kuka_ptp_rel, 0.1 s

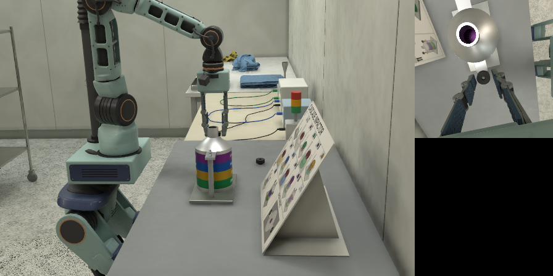R joints 117 11 111 121 -12 63 90, 362 -74 1028, 0 -1 -100, -100 -1 0, 40. Torso joints 304. Base. Camera 501 -1590 1442, -10 95 -28, 99 10 -4

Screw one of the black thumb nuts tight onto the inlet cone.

PTP_REL {A1 -2.89, A2 2.45, A3 -1.55, A4 0.02, A5 -2.51, A6 0.69, A7 -9.21}
